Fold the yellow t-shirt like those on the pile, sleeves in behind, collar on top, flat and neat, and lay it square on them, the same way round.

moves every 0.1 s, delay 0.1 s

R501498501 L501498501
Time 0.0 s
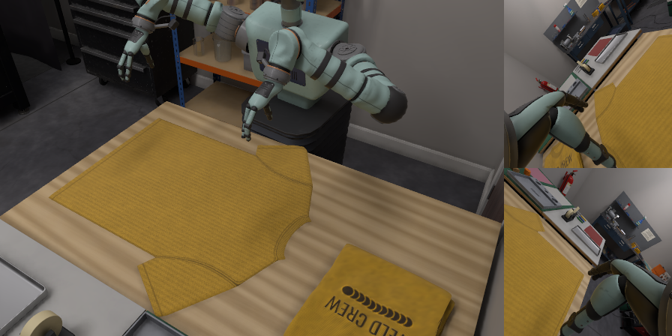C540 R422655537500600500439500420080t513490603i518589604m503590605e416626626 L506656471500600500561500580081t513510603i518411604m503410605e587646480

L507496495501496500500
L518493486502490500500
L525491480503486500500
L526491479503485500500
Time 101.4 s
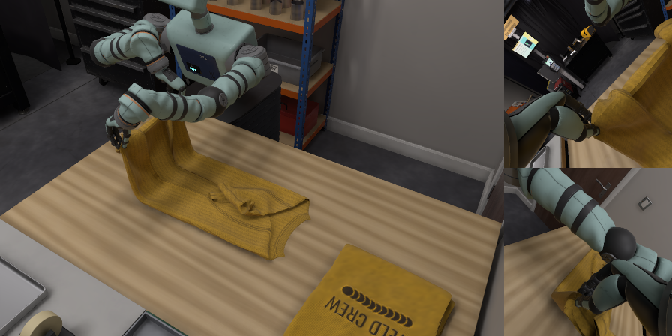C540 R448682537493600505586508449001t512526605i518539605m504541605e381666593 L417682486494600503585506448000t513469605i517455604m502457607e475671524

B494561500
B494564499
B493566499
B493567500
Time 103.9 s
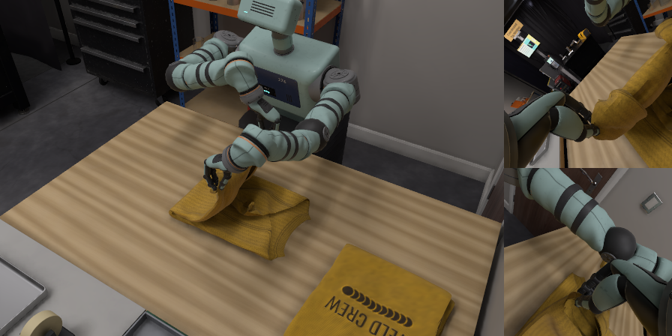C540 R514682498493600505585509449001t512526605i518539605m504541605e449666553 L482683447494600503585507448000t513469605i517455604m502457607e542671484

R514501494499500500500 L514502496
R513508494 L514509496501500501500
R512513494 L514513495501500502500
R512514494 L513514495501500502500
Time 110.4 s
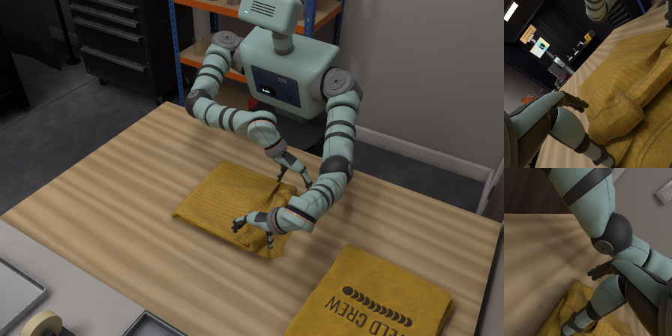C540 R533718486503600498586496448080t512490604i518587605m503589605e462689549 L504719437486599509587517453081t512510603i518413605m503411606e562700481

R494500501498500497500 L499500508498498497500
R495501501498500497500 L499501507498498497500
R496503502498500498500 L499503506498498497500
R498505502499500499500 L498504505498498496500
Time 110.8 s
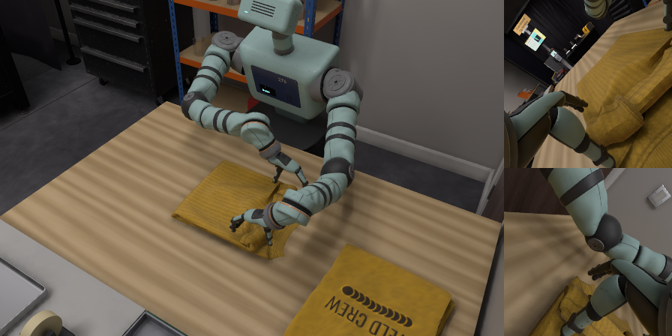C540 R531719486508600495585490449080t512490603i518589604m503589605e459692551 L503720439491599505589511456081t512510603i518411604m503410605e563703482

R499506502 L499505503498498496500e493504503
R499506502 L499506502498498497500
R500506501 L499506502498498497500
R500506501 L500505502498497496500
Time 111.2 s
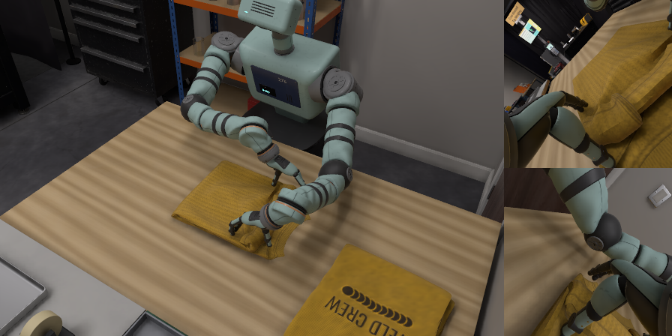C540 R530722486509599495585490449080t512490603i518589604m503589605e458694552 L503723440496600503591504458081t512510603i518411604m503410605e562705483

R500505502 L501503502498498497500
R500502502 L500501502498499498500
hold
hold
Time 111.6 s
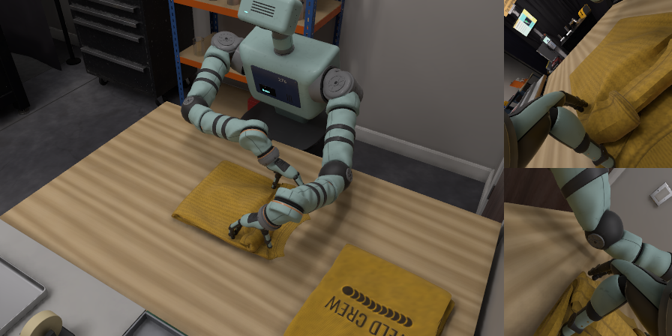C540 R530724486509599495585490449080t512490603i518589604m503589605e458696552 L503725440501600500592499461081t512510603i518411604m503410605e562707483

hold
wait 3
R504498499499500498500 L505499499500499501500
R509498496498500496500 L510500495
R510498495497500495500 L511500494500499500500
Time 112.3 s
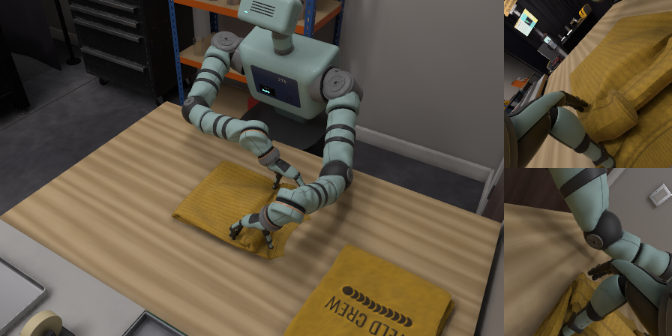C540 R531724485511599494585488449080t512490603i518589604m503589605e459696552 L504725439500600500592500461081t512510603i518411604m503410605e563707483

R510498495497500495500 L511499495500498500500
R509497495497500496500 L511499495500498500500
R509496495496500496500t501500500 L511498495500498500500
R509497496496500495500 L510497495
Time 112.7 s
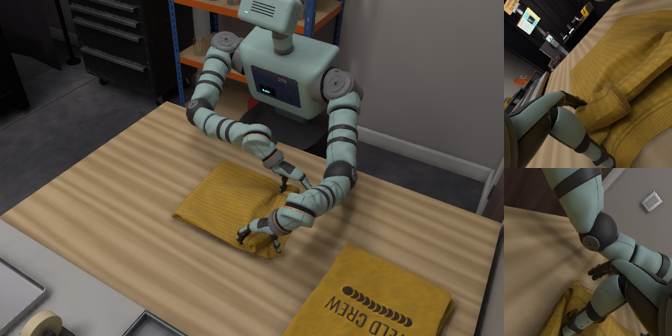C540 R536724482517598490584480449080t512489603i518589604m503589605e462698551 L509726436499600501593501464081t512510603i518410604m503410605e565707483

R509497496497500495500 L510498495499499500500
R509496495497500496500 L510498495500498500500
R509496495497500496500 L511498495500498499500
R509496496497501495500e506500499 L511497495
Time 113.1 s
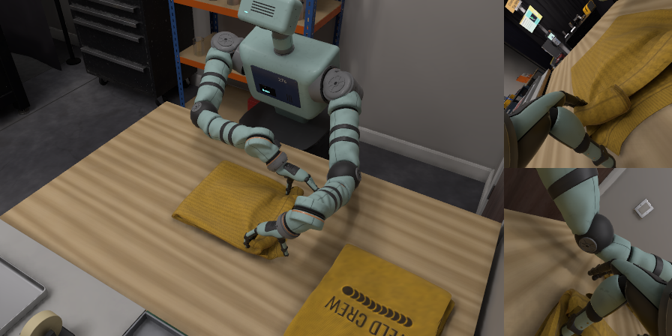C540 R541723479524596486582472451080t513489603i518589604m503589605e465700551 L513726433499600501594501466081t512510603i518410604m503410605e568706482

R509496497497501496500e504498498 L510497496500499500500
R505497499498500498500e503499499 Lm500501500
R502498500 L502498501500499500500
hold
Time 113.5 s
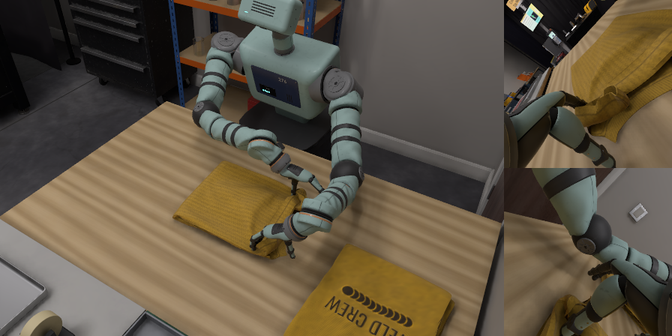C540 R544722477528594483581467451080t513489603i518589604m503589605e467700551 L517726431499600501594501467081t512510603i518410604m503410605e570705482

Rt500501500
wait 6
Rt500501500
Rt500502500
hold
Rt500502500
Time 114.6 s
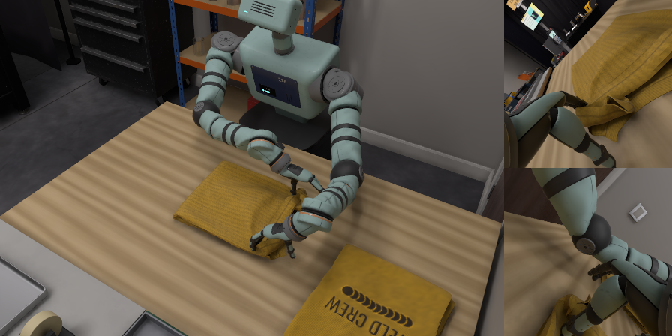C540 R544722477529594483581467451080t513492603i518589604m503589605e467700551 L517725431500600501595501468081t512510603i518410604m503410605e570705482

Rt500502500
Rt501503501
hold
hold
hold
Rt500501500
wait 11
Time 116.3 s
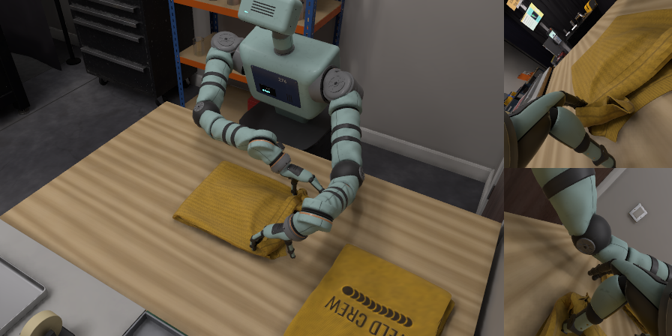C540 R544722477529594483581467451080t514494603i518589604m503589605e467700551 L517725431500600501595501468081t512510603i518410604m503410605e570705482

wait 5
Rt501501500
hold
hold
Rt500500499
hold
hold
hold
Rt500500501
hold
Rt500499501
Rt500497501
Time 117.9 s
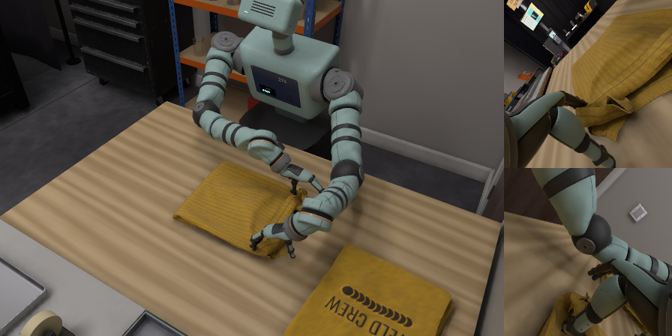C540 R544722477529594483581467451080t513494603i518589604m503589605e467700551 L517725431500600501595501468081t512510603i518410604m503410605e570705482

Rt500496500
hold
R502496500498500498500 L504497499499499500500
R506494498497500496500t499499500e503501499 L508496496499498499500
